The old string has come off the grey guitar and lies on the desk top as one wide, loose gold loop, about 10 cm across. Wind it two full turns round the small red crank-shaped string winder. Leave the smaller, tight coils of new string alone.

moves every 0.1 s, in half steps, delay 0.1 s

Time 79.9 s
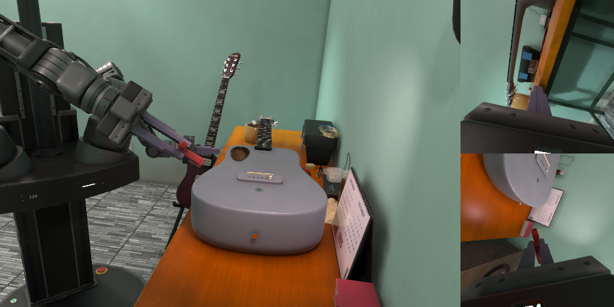C520 R480559409587549490547427550013e345492429 L492628609600500504500600500000e386555593

hold
hold
hold
hold
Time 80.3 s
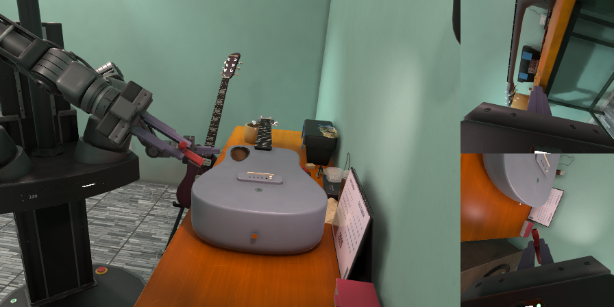C520 R480559409587549490547427550013e345492429 L492628609600500504500600500000e386555593

hold
hold
hold
hold
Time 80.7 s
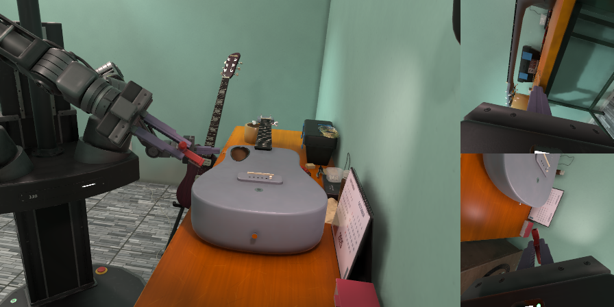C520 R480559409587549490547427550013e345492429 L492628609600500504500600500000e386555593

hold
hold
L498486500
L498472500
L492454498
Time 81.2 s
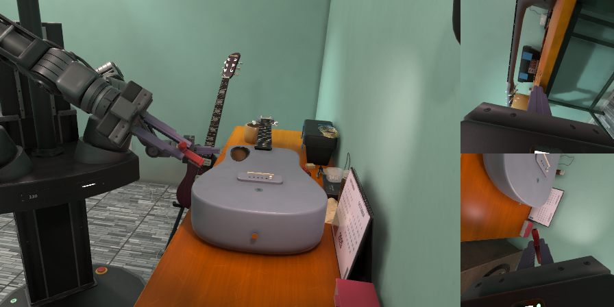C520 R480559409587549490547427550013e345492429 L492626610600500504500600500000e386552592

L488438500504500501500
L488430498519500498500
L495426495536500495500
L502416490550502494500
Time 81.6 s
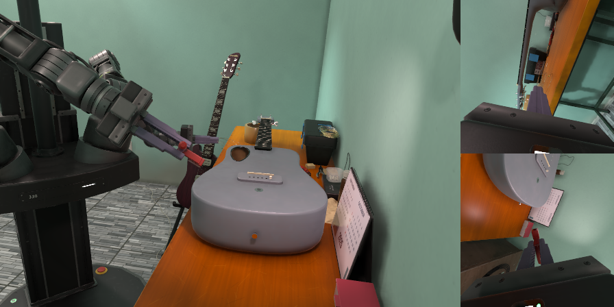C520 R480559409587548490547427550013e345492429 L490613609600499504501600510000e383540588

L508408483560504494500
L516408475564508495500
L521412466564510495500
L525418456567512493500
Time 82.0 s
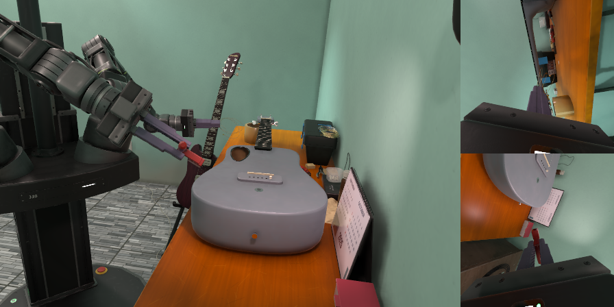C520 R480559409587548490547427550013e345492429 L493593605600496499504585553000e382526582

L529424449569514494500
L533428441570516496500
L534432434572520497500e514448464
L534440425573522493500e513456466
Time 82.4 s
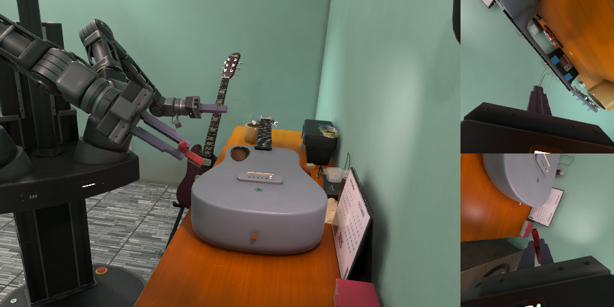C520 R480559409587548490547427550013e345492429 L500577593599498486514545588000e385513575

L535446419571524490500e515460468
L534452413568524488500
L534454407568526486500
L533460401565530483500
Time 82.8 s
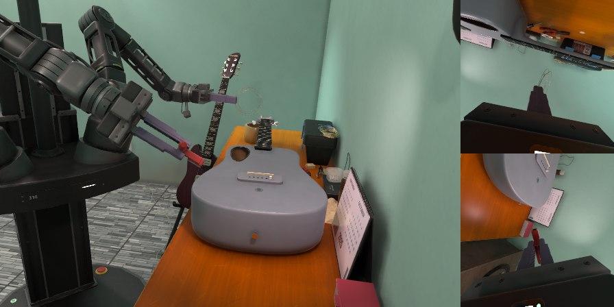C520 R480559409587549490547427550013e345492429 L508565574595505468532492594000e388505568

L532466396564532479500e511490494
L529472390560534476500e512498502
L526476387559536473500e517498508
L520480384557538471500e524498511
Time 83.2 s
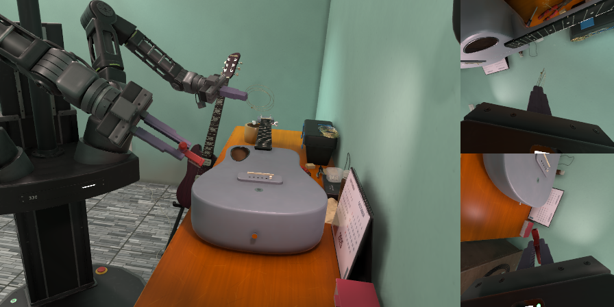C520 R480559409587549490547427550013e344492429 L516559550586511449547444568000e391503567

L517484379555540471500e532498515
L514490376552542468500e541498517
L510494375548542465500
L506498375547544463500
